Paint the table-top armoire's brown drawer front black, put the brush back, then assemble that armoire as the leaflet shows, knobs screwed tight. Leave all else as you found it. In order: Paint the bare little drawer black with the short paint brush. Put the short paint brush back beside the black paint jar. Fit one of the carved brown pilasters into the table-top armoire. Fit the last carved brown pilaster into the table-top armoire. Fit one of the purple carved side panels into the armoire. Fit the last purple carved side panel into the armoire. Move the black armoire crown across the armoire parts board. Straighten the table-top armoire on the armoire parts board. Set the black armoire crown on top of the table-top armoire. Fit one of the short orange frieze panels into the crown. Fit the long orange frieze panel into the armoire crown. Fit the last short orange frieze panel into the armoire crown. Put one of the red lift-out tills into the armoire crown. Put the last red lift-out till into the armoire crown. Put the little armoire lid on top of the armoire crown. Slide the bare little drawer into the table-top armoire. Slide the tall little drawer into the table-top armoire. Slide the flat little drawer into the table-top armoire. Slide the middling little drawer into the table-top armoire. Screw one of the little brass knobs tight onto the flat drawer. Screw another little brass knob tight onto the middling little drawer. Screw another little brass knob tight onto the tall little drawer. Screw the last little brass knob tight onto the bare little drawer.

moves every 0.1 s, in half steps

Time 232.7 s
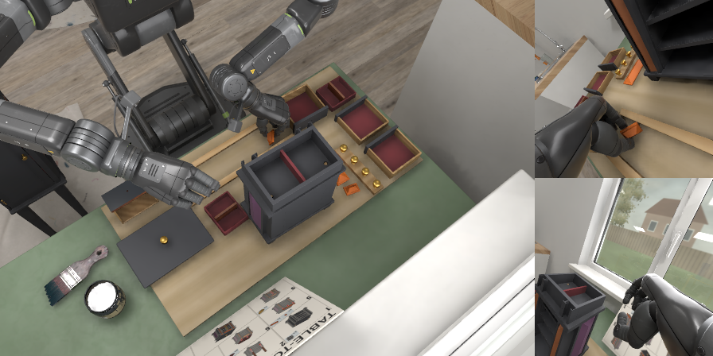C565 R475703340561579501570447453008t517529606i519560607m506544568r490541560l480538555e356680376 L506773411502600499400502503005t514473626i517449625m506456575r490460566l479461559e532706467

Lt501485498
Lt501488498
Lt502485496i501506498m500500498r500499499l500499499
Lt502483495i502509497m500500497r500500497l501500497
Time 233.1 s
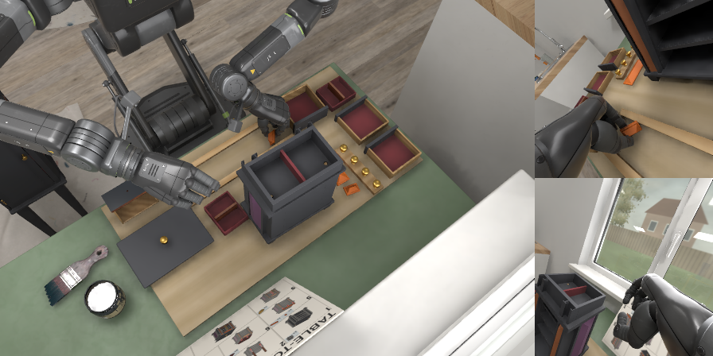C565 R475703340561579501570447453008t517529606i519560607m506544568r490541560l480538555e356680376 L506773411502600499400502503002t514469627i517449625m506456574r490460566l479461559e532706467

hold
Li501509497m500500497r500500497l501500497
Lt501489497i500506498m500500497r500500497l501500497
Lm500500497r500500497
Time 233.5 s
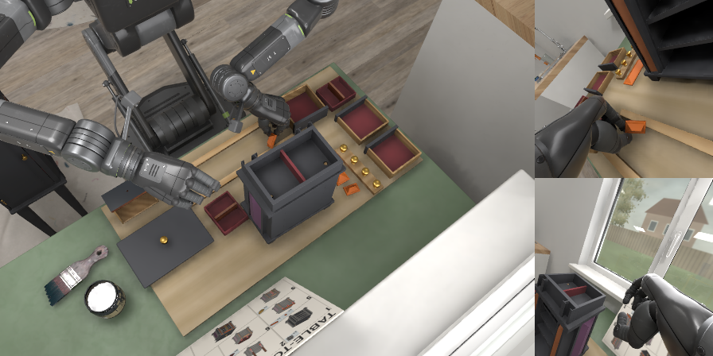C565 R475703340561579501570447453008t517529606i519560607m506544568r490541560l480538555e356680376 L507773411502600499400502502000t514463625i517452624m506456570r490460562l479461555e532707467

Li501504498m500500497r500500497l500500498
Lt501491498i500502499m500500497r499499498l500499499
Lm500500499r499498500l499499500
Li500501500m500500501r499499501l500499502
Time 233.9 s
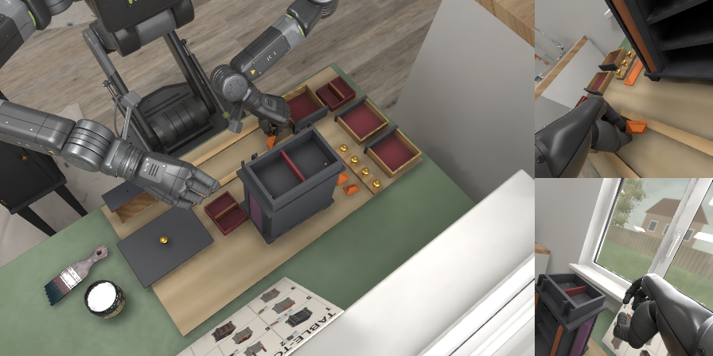C565 R475703340561579501570447453008t517529606i519560607m506544568r490541560l480538555e356680376 L507773411502600499400502502000t514463625i517453624m506456567r490460560l479460554e532707467

L502500504t501492498i500499500m500500503l500500502
L504490508t501496499i499496501m500500503r500500502e504482498
L506476512t501503499i499489501m500500504r500500504l501501503e508464499
L504464508500506497500t501508499i498486501m500500505r500501505l501502503e507460500
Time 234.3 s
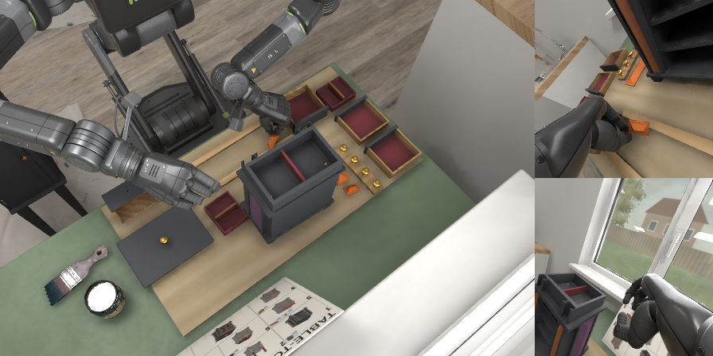C565 R476703340561579502571447453008t517529606i519560607m506544568r490541560l480538555e356680376 L508771412503600500400503502000t515461625i517449625m506456571r490459562l479460556e533703467

L500464500498514496500i498486500r500501503e504470501
L496472492497524490500t500507500r500500502l500500502e503476500
L494482488497534488500e501478498
L495486484496542485500e501476498
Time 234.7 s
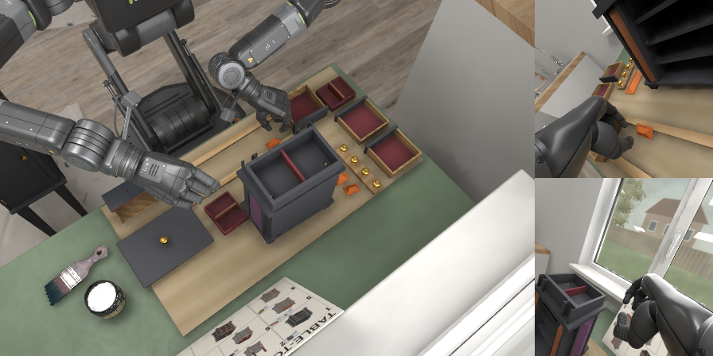C565 R475703340561579501570447453008t517529606i519560607m506544568r490541560l480538555e355680376 L507766410508600497402509519009t515470624i515436625m506456575r490460566l479461559e534697467

L495490484495546484500
L494492485495544486500
L495492486495538486500
L497492490496528489500
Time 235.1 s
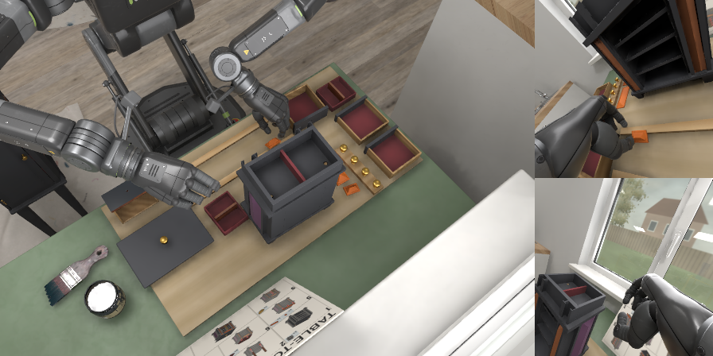C565 R475703340561579501570447453008t517529606i519560607m506544568r490541560l480538555e356680376 L506764406517598490414520547010t515471624i515436625m506456575r490460566l479461560e535693468

L496494495498520493500
hold
L500498500
hold
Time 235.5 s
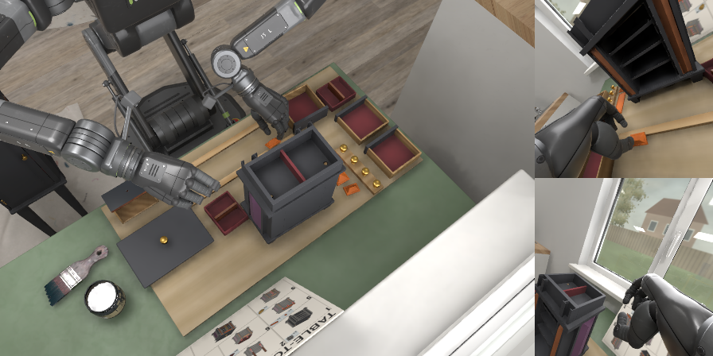C565 R475703340561579501570447453008t517529606i519560607m506544568r490541560l480538555e356680376 L506764405519597488419523554010t515471624i515436625m506456575r490460566l479461560e535693468

hold
hold
Lt500501500i500498500
Lt499510502i499487502
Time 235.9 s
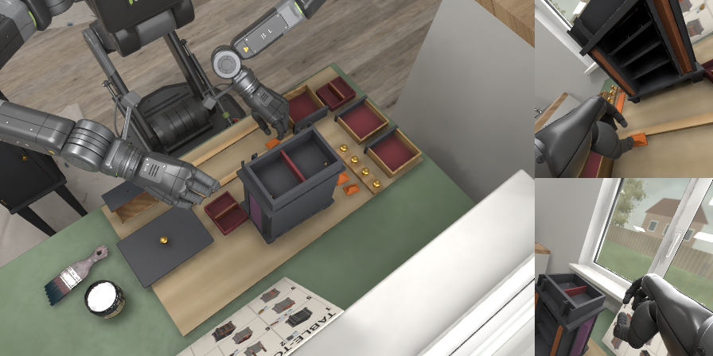C565 R475703340561579501570447453008t517529606i519560607m506544568r490541560l480538555e356680376 L506764405519597488419523554010t515471624i515436625m506456575r490460566l479461560e535693468

Lt499524502i499475502
Lt500535500i499465499
Lt501530497i501474497
Lt501520496i501482496
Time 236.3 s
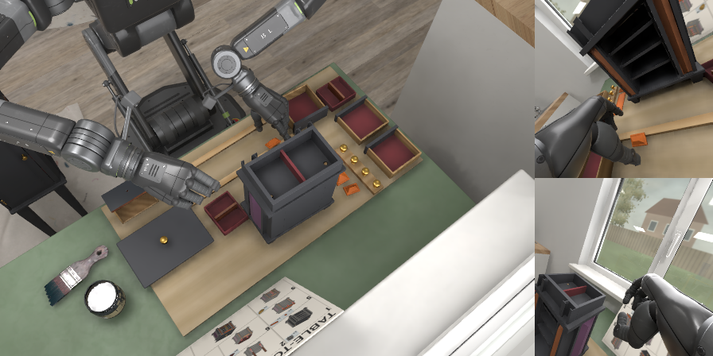C565 R475703340561579501570447453008t517529606i519560607m506544568r490541560l480538555e356680376 L506764405519597488419523554060t515504625i514401626m506456575r490460566l479461560e535693468

Li501493498
hold
hold
hold
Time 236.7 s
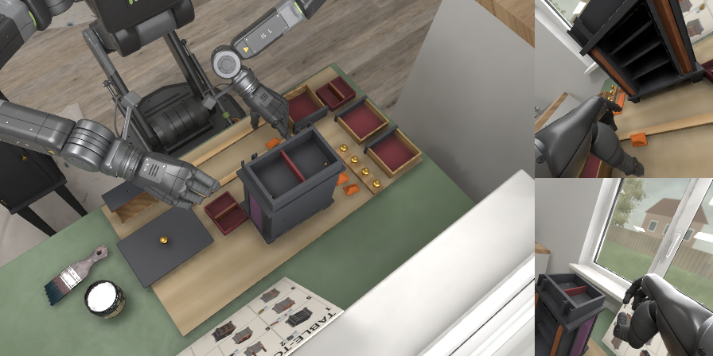C565 R475703340561579501570447453008t517529606i519560607m506544568r490541560l480538555e356680376 L506764405519597488419523554071t515512623i515395624m506456575r490460566l479461560e535693468

L500504503t500490501i500504501
L500510503t500485502i500510502
L500514503t500484498i500511501e498506499
L500512503t500487491i500513497e498504499
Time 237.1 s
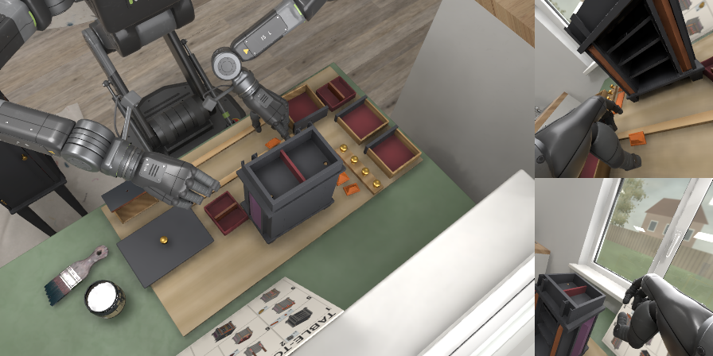C565 R475703340561579501570447453008t517529606i519560607m506544568r490541560l480538555e355680376 L506766405519597488419523554053t515499624i515404626m506456575r490460566l479461560e535694468

Lt500487484i500511492e498500496
Lt501490485i500512485
L500498503t501490490i501511485
Li501510490
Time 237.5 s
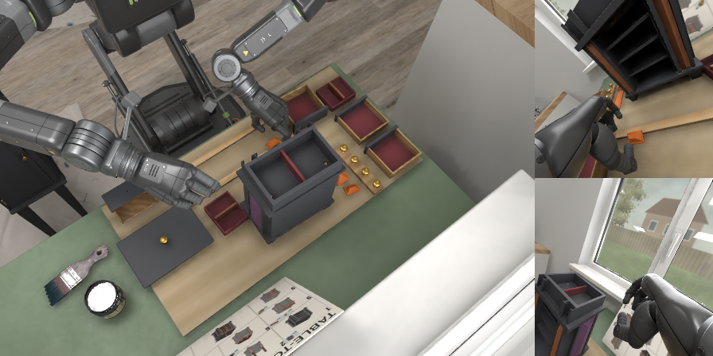C565 R475703340561579501570447453008t517529606i519560607m506544568r490541560l480538555e356680376 L506767405519597487419523554030t516484608i515420611m506456575r490460566l479461560e535694468

Lt500498499i500502498
Lt500496499i501503498m500500497r500500498l500499498
Lt500499500i500501499m500500499r500501500l501500500
Li501504498r500500499
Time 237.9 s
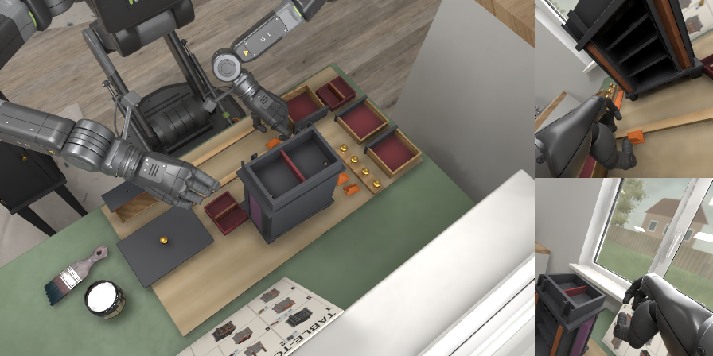C565 R475703340561579501570447453008t517529606i519560607m506544568r490541560l480538555e356680376 L506767405519597487419523554023t516479606i517426607m506456573r490460565l479461558e535694468

Lt500498499i500505499m500500498r500500497l500500498
Lt500501500i500501501m500500501r500500501l500500501
L500498503500502500500t500501500i500500501r500500501l500500501
L500504503500512500500t501500501
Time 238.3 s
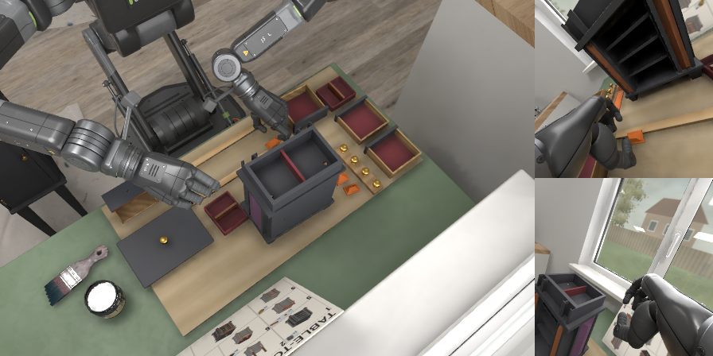C565 R475703340561579501570447453008t517529606i519560607m506544568r490541560l480538555e356680376 L506767405519597488419523555022t516479606i517428608m506456573r490460565l479461559e535694468

L502512504498526499500t500499500
L502518504497536500500t500499500
L504520505499538502500
L502522504500530500500e516498525
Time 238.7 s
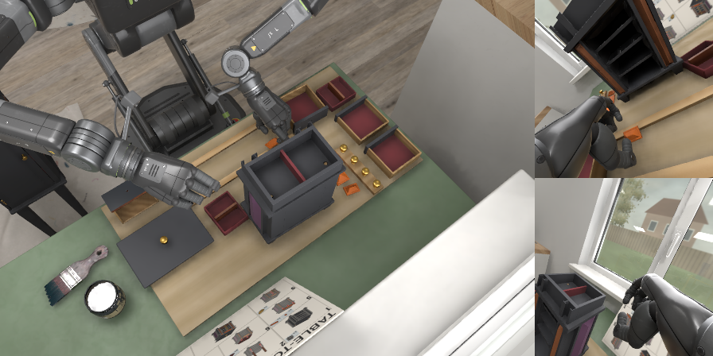C565 R475703340561579501570447453008t517529606i519560607m506544568r490541560l480538555e356680376 L506771405516597483434523571021t517478606i517428608m506456574r490460566l479461560e539694473

L502526501500520500500e507500510
L503528500500512500500
L503528500
L502518501
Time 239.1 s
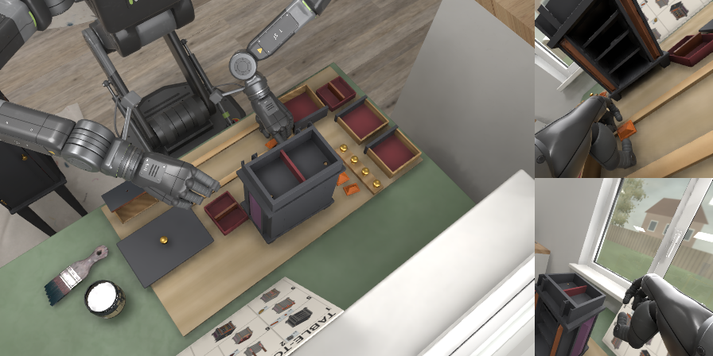C565 R475703340561579501570447453008t517529606i519560607m506544568r490541560l480538555e356680376 L507776405514597482441523578021t517478606i517428608m506456574r490460566l479461560e540695475

hold
L500504503
hold
hold
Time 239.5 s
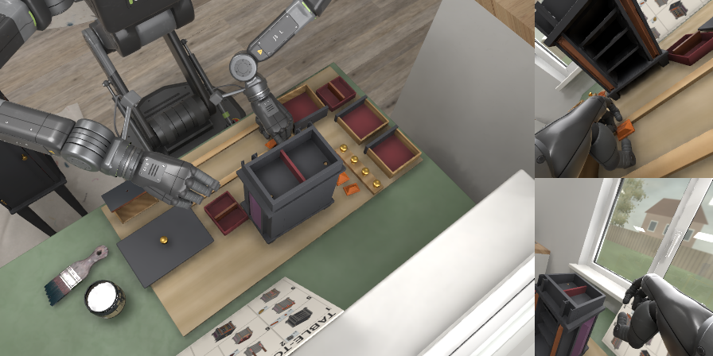C565 R475703340561579501570447453008t517529606i519560607m506544568r490541560l480538555e356680376 L506777405514597482441523578021t516478606i517428608m506456574r490460566l479461560e540696475

Lt501500501
hold
hold
L502502504
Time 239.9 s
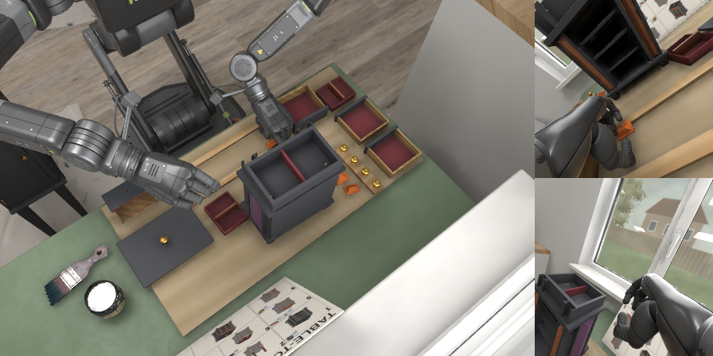C565 R475703340561579501570447453008t517529606i519560607m506544568r490541560l480538555e356680376 L506777405514597482441522578021t516478606i517428608m506456574r490460566l479461560e540696475

Lt502501501
hold
L502502501
hold
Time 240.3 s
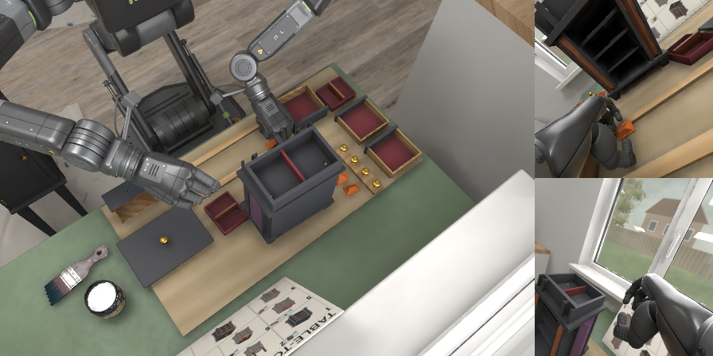C565 R475703340561579501570447453008t517529606i519560607m506544568r490541560l480538555e356680376 L507777405514597482441523578021t517478606i517428608m506456574r490460566l479461560e540696475

hold
Lt501499500i500502500
Lt501495500i501505500
hold
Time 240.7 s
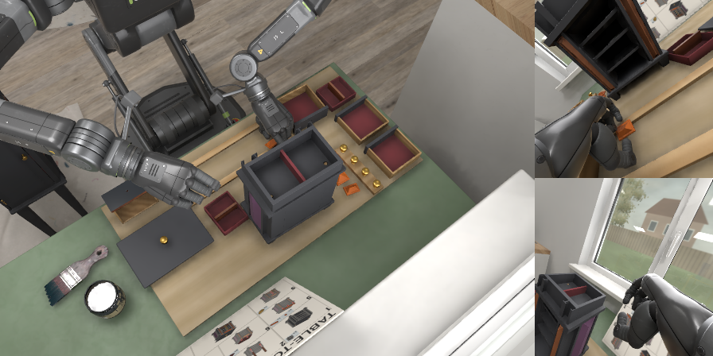C565 R475703340561579501570447453008t517529606i519560607m506544568r490541560l480538555e356680376 L507777405514597482441523578020t517478606i517430608m506456574r490460566l479461560e540696475

Li501505500
L502502501i500505500
Li500505500
Lt500496500i500505500
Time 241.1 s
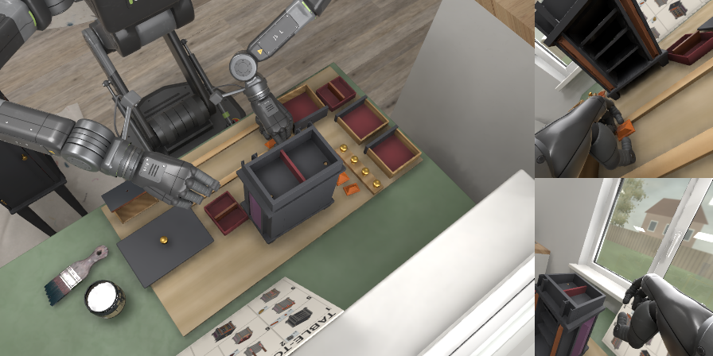C565 R475703340561579501570447453008t517529606i519560607m506544568r490541560l480538555e356680376 L506777405514597482441522578014t517475607i518436608m506456574r490460566l479461560e540696475

Lt501496500i501505500
Lt501495500i501505500
Li501505500
Lt500498499i500501500
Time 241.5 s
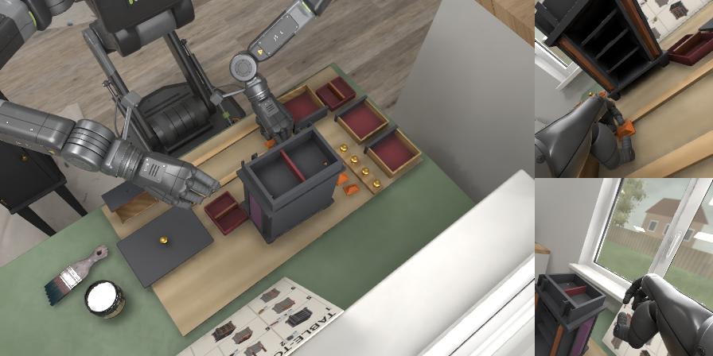C565 R475703340561579501571447453008t517529606i519560607m506544568r490541560l480538555e356680376 L507777404514597482441523578010t517473608i518439608m506456574r490460566l479461560e540696475

Lt500496497i500503498m500500497r500500497l500500498
Ll501500497
Lt500496498i500505499m500500497r500500497
Li501505499m500500497r500500497l501499497
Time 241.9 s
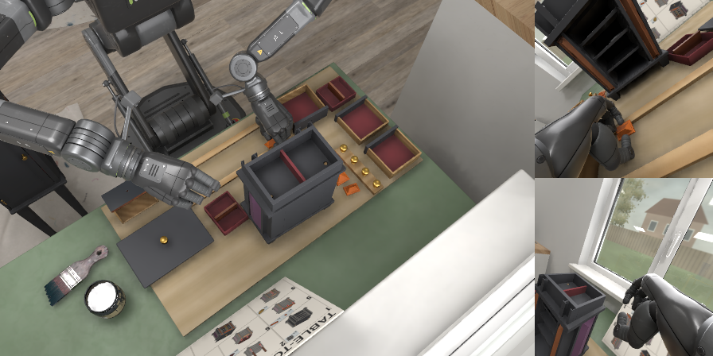C565 R475703340561579501570447453008t517529606i519560607m506544568r490541560l480538555e356680376 L507777405514597482441523578009t517471607i518438607m506456571r490460563l479461557e540696475

hold
Lm500500497r500500497l500500498
Lm500500497r500500497l500500498
hold
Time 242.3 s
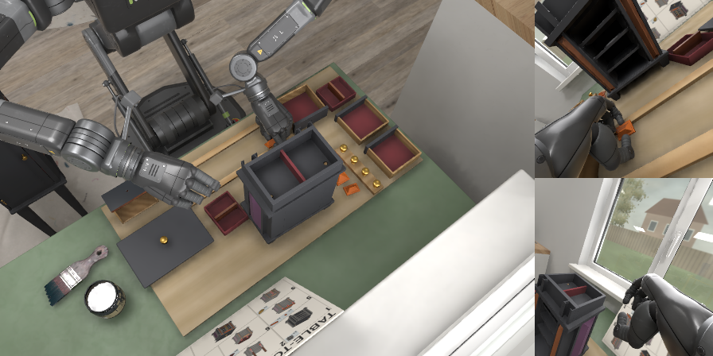C565 R475703340561579501570447453008t517529606i519560607m506544568r490541560l480538555e356680376 L507777405514597482441523578009t517471607i518438607m506456568r490460560l479461554e540696475

Lm500500497r500499498l500499498
L500498503
L500494503
L500488503m500499499r500499499l500499499
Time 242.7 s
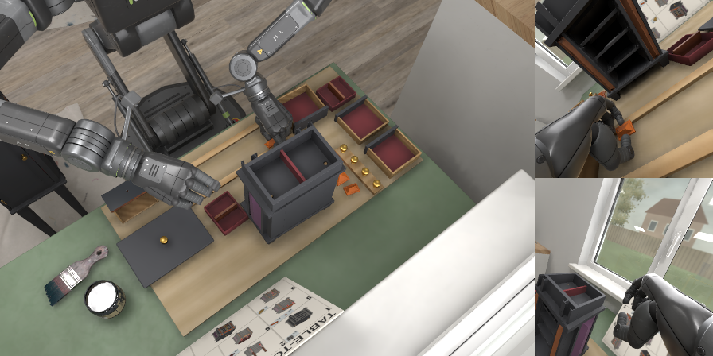C565 R475703340561579501570447453008t517529606i519560607m506544568r490541560l480538555e356680376 L507777405514597482441523578009t517471608i518438608m506456565r490459558l479460553e540696475

L500482503
L500484503
hold
hold
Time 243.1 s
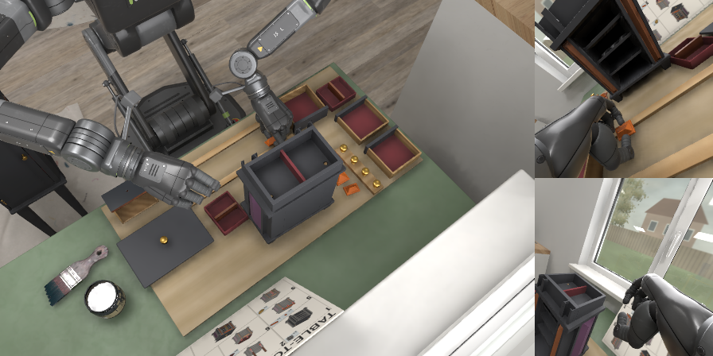C565 R475703340561579501570447453008t517529606i519560607m506544568r490541560l480538555e355680376 L507774405514597482441523578009t517471608i518438608m506455564r490459557l478459552e540695475

hold
hold
hold
L502498497509498504500
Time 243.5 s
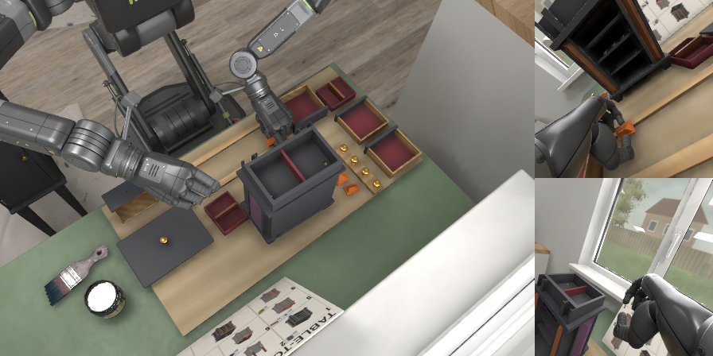C565 R475703340561579501570447453008t517529606i519560607m506544568r490541560l480538555e355680376 L507774405514597482441523578009t517471608i518438608m506455564r490459557l478459552e540695475

L506500492519496512500e494480491
L508500486524496515500
L508498486526496515500
L508498489525496514500
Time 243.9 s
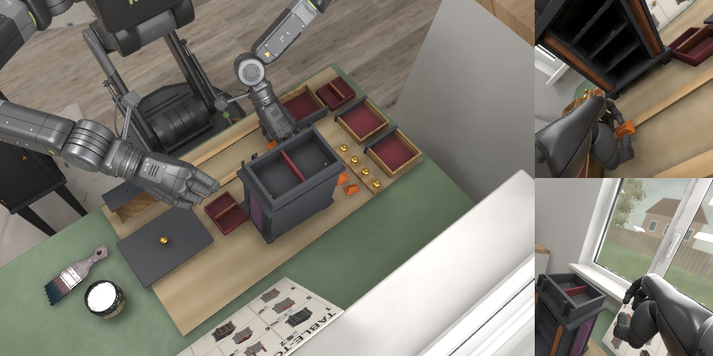C565 R475703340561579501570447453008t517529606i519560607m506544568r490541560l480538555e355680376 L508775403506600498438505578009t517471608i518438608m506455564r490459557l478459552e539691473

L506500492519496512500
L504502495511498508500
L501504498506498505500
L502504501
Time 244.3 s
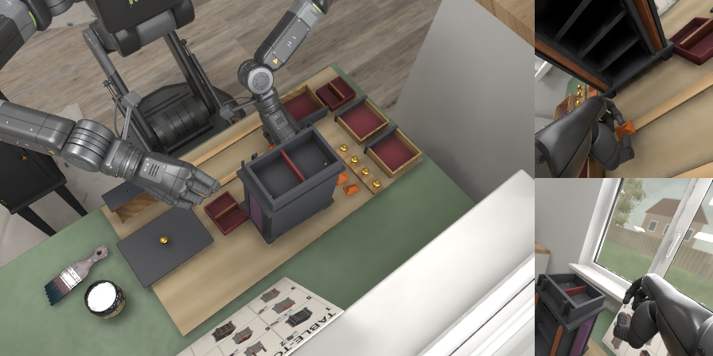C565 R475703340561579501570447453008t517529606i519560607m506544568r490541560l480538555e355680376 L508776401499600508436493577009t517471608i518438608m506455564r490459557l478459552e538690472

hold
hold
hold
Lt500498499i500502500
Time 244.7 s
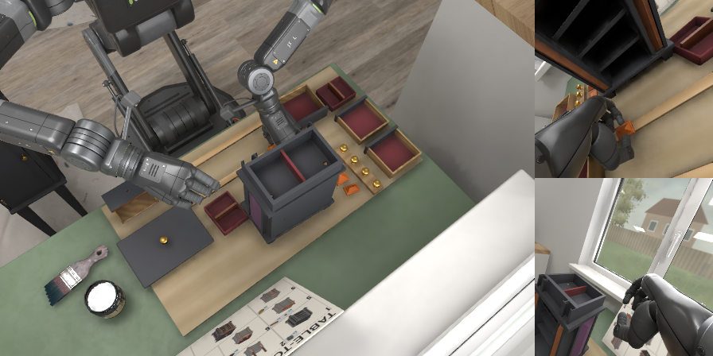C565 R475703340561579501570447453008t517529606i519560607m506544568r490541560l480538555e356680376 L508776401499600509436493577009t517471607i518438608m506455564r490459557l478459552e538690472

Lt500500501i500501500
Lt500501500i500499500
Lt500502500i500498499
Lt500503499
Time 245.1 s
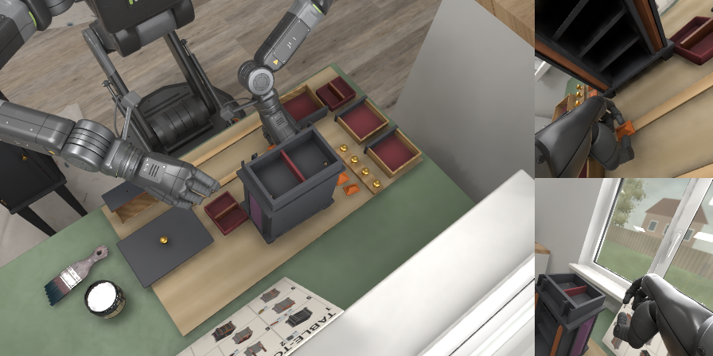C565 R475703340561579501570447453008t517529606i519560607m506544568r490541560l480538555e356680376 L508776401499600509436493577011t517472607i518437608m506455564r490459557l478459552e538690472

Lt500504500i500497500
Lt499508500i499491500m500501504r500500502l500501502
Lt499506499m500500506r500500504l500500503
Li499493500m500500506r500501503l500501503
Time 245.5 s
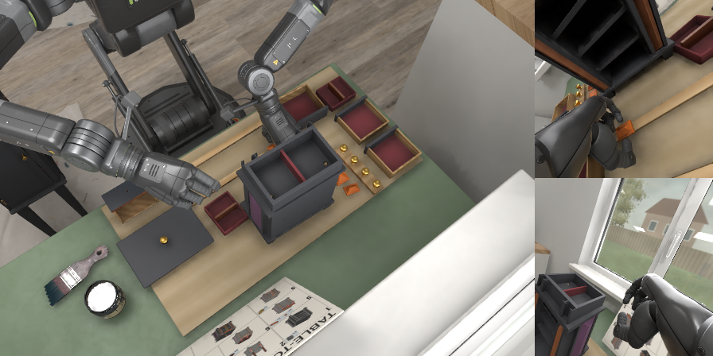C565 R475703340561579501570447453008t517529606i519560607m506544568r490541560l480538555e355680376 L508776401499600509436493577022t516479607i517429608m506456567r490459559l478459553e538690472

Lt500501499m500500506r500503504l501503504
Lr500502504l501502504
Lm500501503r500501503
hold
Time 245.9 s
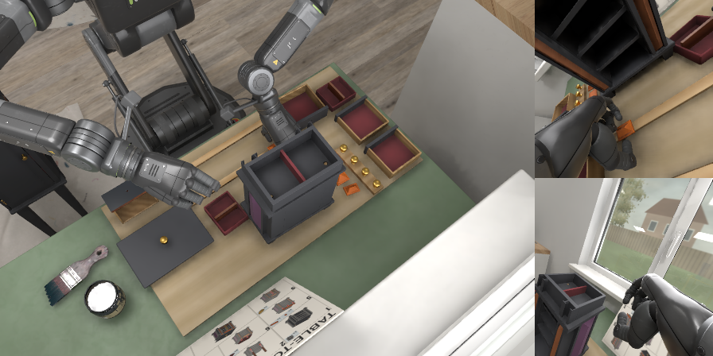C565 R475703340561579501570447453008t517529606i519560607m506544568r490541560l480538555e355680376 L508776401499600509436493577024t516480606i517426608m506456573r490461564l479461558e538690472

Lr500499501l500500501
L500490503r500499501l500500501
L500476503r500499501
L501460506496504499500r500500501e506472512
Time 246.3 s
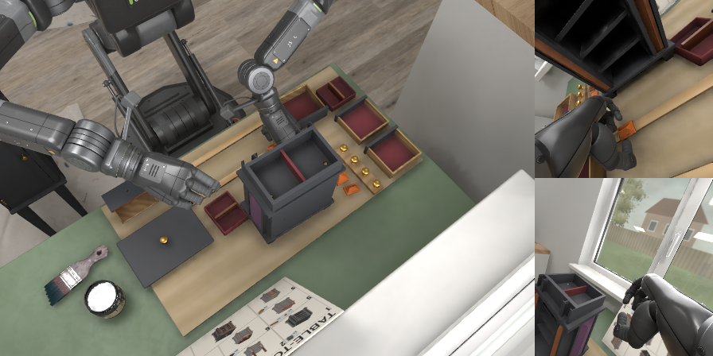C565 R475703340561579501570447453008t517529606i519560607m506544568r490541560l480538555e355680376 L508774401499600509436493577024t516480606i517426608m506457574r490460565l479461559e538689472

L503448510490506500500e513466525
L506446512488506499500e517470530
L506454512490506500500e517478530
L505466506493504500500e512486521
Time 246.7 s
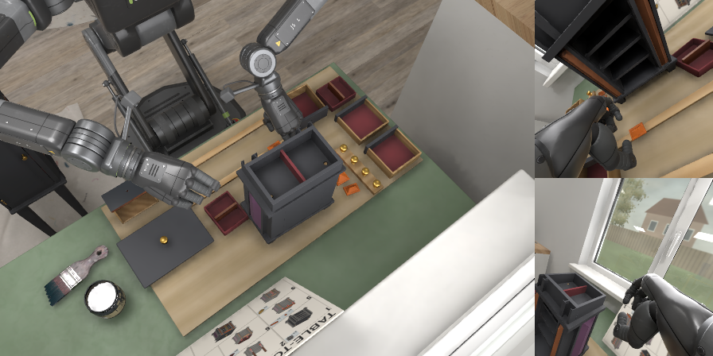C565 R475703340561579502571447453008t517529606i519560607m506544568r490541560l480538555e355680376 L509764403500600502439499579024t516480606i517426608m506457574r491460566l479461559e541683478

L503482502496502499500e506490512
L500496503
hold
hold
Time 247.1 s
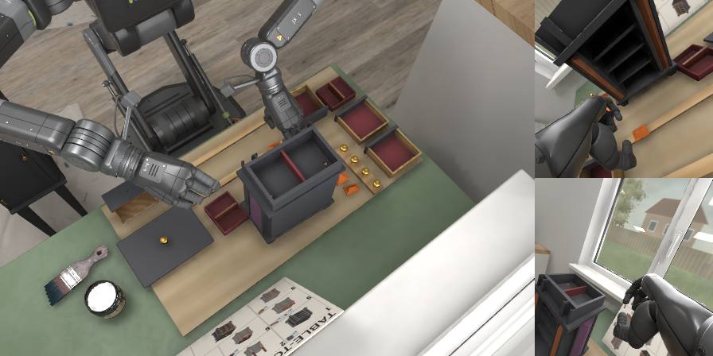C565 R475703340561579501570447453008t517529606i519560607m506544568r490541560l480538555e355680376 L509762403500600500440500580024t516480606i517426608m506457574r491460566l479461559e542682479

hold
Lt501501504i499497505
Lt502509513i497487514
Lt501521517i498475516
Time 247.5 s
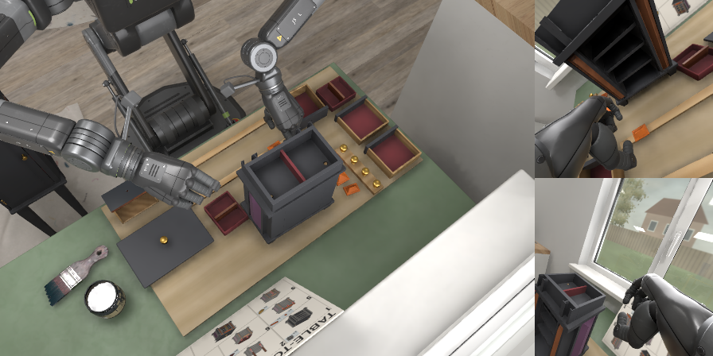C565 R475703340561579501570447453008t517529606i519560607m506544568r490541560l480538555e355680376 L510762403500600500440500580028t517482611i516422614m506457574r491460566l479461559e542682479

Lt499528513i499473510
Lt500523505
Lt499512500i501493499
Lt498505499
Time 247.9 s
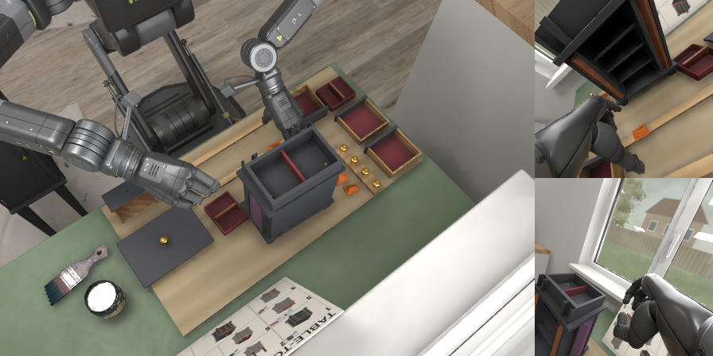C565 R475703340561579501570447453008t517529606i519560607m506544568r490541560l480538555e355680376 L510762403500600500440500580070t517511624i515395624m506457574r491460566l479461559e542682479

hold
Lt498498501i500502501
Lt500492501i500507500
Lt500486501i500512500
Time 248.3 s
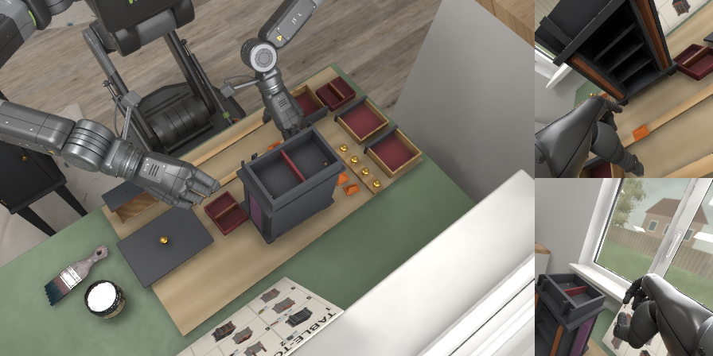C565 R475703340561579501570447453008t517529606i519560607m506544568r490541560l480538555e355680376 L509762403500600500440500580067t515510624i515400625m506457574r491460566l479461559e542682479

Lt500487501i500512500
Li500511500
Li500513500
Lt500498498i500512500
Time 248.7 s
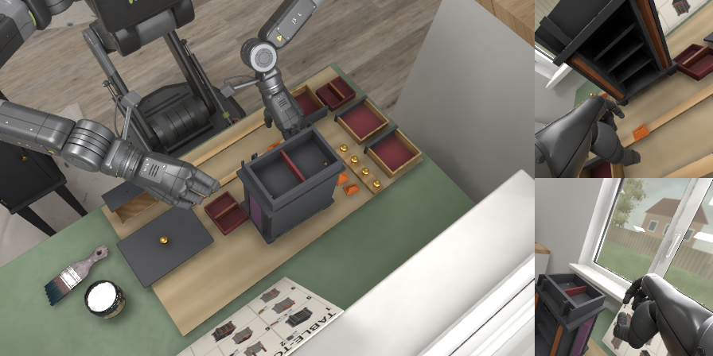C565 R475703340561579501570447453008t517529606i519560607m506544568r490541560l480538555e355680376 L509762403500600500440500580045t515496625i515416625m506457574r491460566l479461559e542682479

Lt500493499i500512500
Lt500490500i500505500
Lt500489500i500505500
Lt500489500i500503500
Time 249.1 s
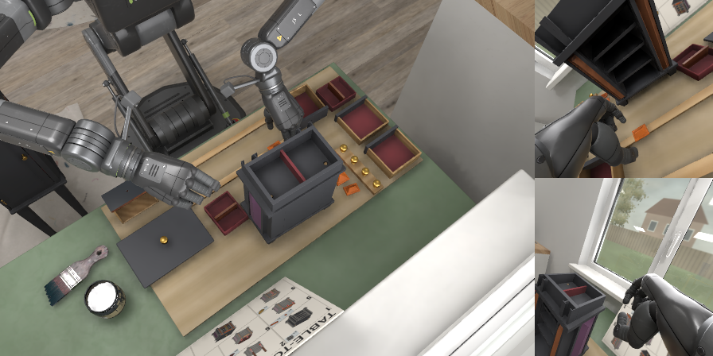C565 R475703340561579501570447453008t517529606i519560607m506544568r490541560l480538555e355680376 L510762403500600500440500580031t515487625i515426625m506457574r491460566l479461559e542682479

Lt500490500
Lt500499499i500505499
Lt500496499i500508499m500500497r500499498l500499498
Lt500498500i499500500m500500501r500499500l500500501
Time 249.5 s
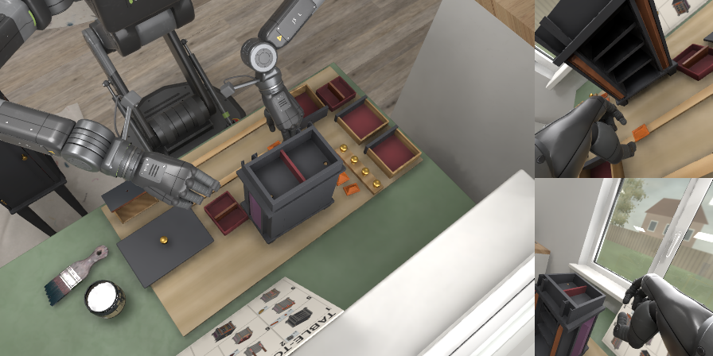C565 R475703340561579501570447453008t517529606i519560607m506544568r490541560l480538555e355680376 L510762403500600500440500580021t515481624i515432625m506457573r491460565l479461559e542682479

Lt500495500i500501500m500499500l501500500
Lt500498501i500496501m500500502l500500501
hold
Li500498500m500500501
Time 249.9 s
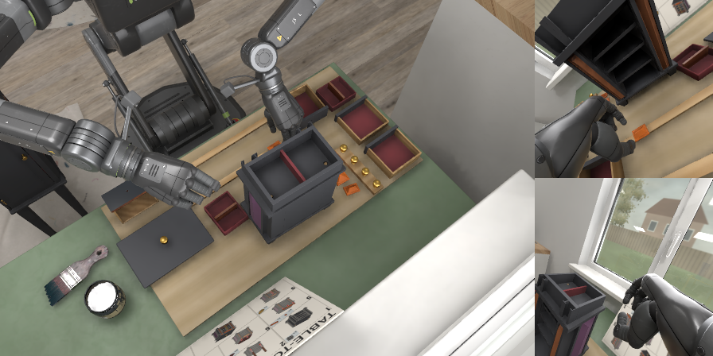C565 R475703340561579501570447453008t517529606i519560607m506544568r490541560l480538555e355680376 L510762403500600500440500580018t515477625i515430626m506457574r491459566l479461559e542682479

hold
hold
L500516500
L500534500
